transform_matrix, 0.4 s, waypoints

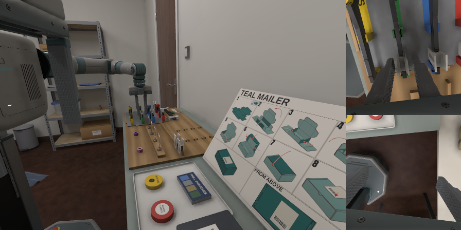R 459 -392 276, 0 0 -100, 0 -100 0, 128. L 471 391 76, 0 0 -100, 97 24 0, 33. Base. Camera 612 -589 352, 5 96 -29, 100 -6 -3
right matrix: 1.000 0.001 -0.004 0.459 0.001 -1.000 0.000 -0.392 -0.004 0.000 -1.000 0.276; gripper: 0.128
left matrix: -0.239 0.971 0.002 0.471 0.971 0.239 -0.003 0.391 -0.003 0.001 -1.000 0.076; gripper: 0.033
base: 0.000 0.000 0.000

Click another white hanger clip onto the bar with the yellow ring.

right matrix: 1.000 0.000 -0.003 0.456 0.000 -1.000 0.001 -0.392 -0.003 -0.001 -1.000 0.277
left matrix: -0.239 0.971 0.003 0.471 0.971 0.239 -0.003 0.388 -0.004 0.003 -1.000 0.095
